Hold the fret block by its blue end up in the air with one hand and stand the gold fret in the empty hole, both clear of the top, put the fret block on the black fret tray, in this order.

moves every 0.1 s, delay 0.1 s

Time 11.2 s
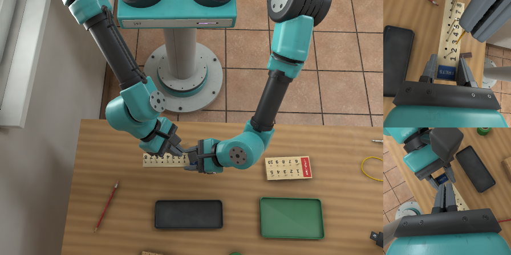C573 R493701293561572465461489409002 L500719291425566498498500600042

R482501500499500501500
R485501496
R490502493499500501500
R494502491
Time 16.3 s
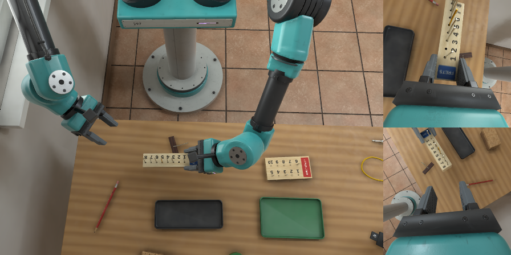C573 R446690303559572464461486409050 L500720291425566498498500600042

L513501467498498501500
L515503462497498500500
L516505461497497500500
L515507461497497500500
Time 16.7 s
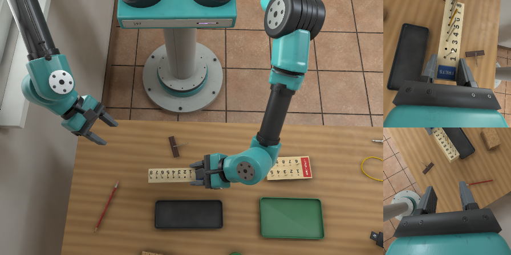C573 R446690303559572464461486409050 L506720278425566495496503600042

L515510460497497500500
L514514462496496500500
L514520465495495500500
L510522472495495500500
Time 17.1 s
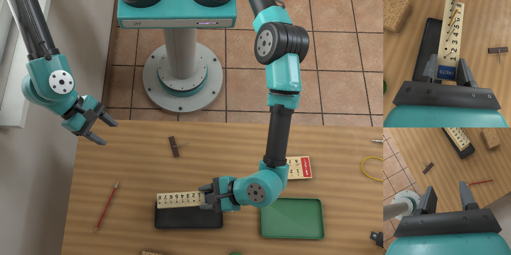C573 R446690303559572463461486409050 L512724263425566490492506600042

L506522482495496500500
L502515492496497500500
hold
L500501500
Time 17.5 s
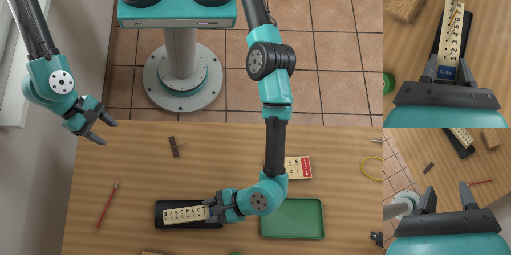C573 R446690303559572464461486409050 L516733253427565481486513598042

hold
hold
L501505499502500501500
L501510498504500501500
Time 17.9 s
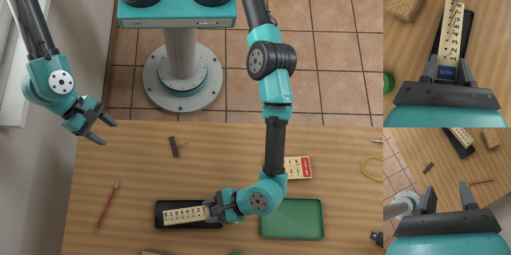C573 R446690303559572464461486409050 L516734253427565480485514598042

L500512499
L499510500
L500508500500500501500
L500505500
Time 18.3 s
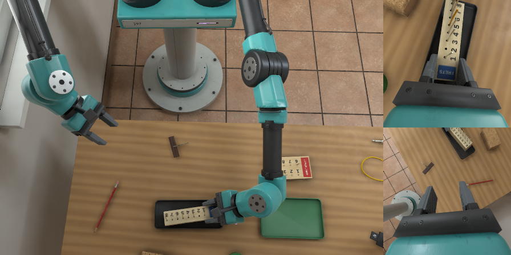C573 R446690303559572464461486409050 L516739253426565482485510598042

L500502500
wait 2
L500501500500500500510
L500501500500500500507
hold
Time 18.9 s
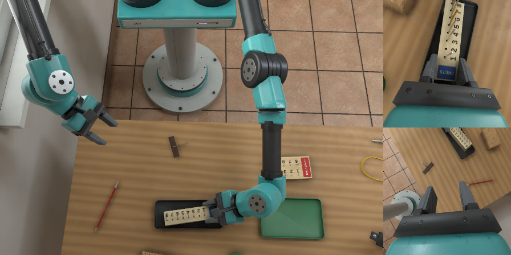C573 R446690303559572464461486409050 L516739253426565482485510598042

hold
L501496500
L504488501
L509477502
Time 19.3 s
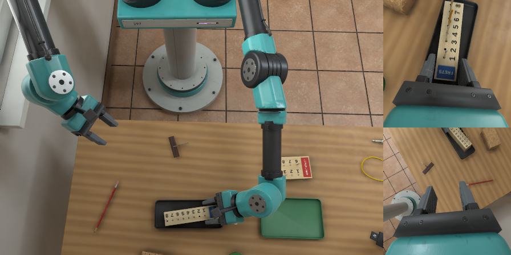C573 R446690303559572464461486409050 L516739253426565482485510598049

L515468503
L521465504500500500521
L525465505
L524471506
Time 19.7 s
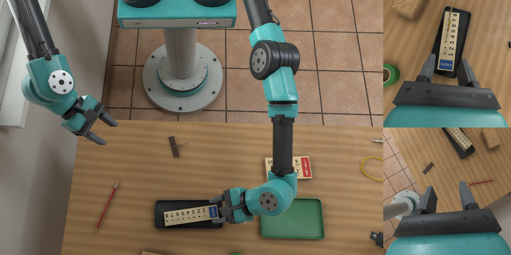C573 R446690303559572464461486409050 L522727254426565482485510598052

L520477505
L512487503
L505495501
L501499500
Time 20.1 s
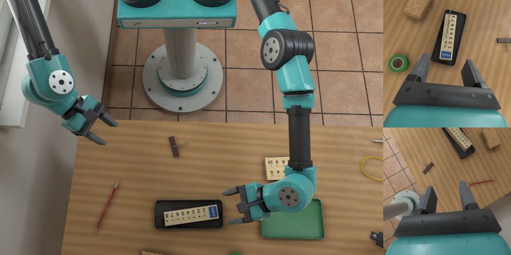C573 R446690303559572464461486409050 L531717256426565482485510598070

hold
hold
hold
hold
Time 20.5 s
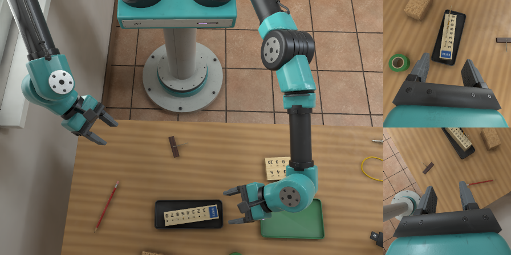C573 R446690303559572464461486409050 L531717256426565482485510598070

hold
hold
hold
hold
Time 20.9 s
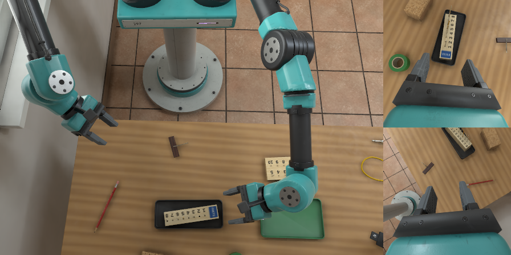C573 R446690303559572464461486409050 L531717256426565482485510598070

done
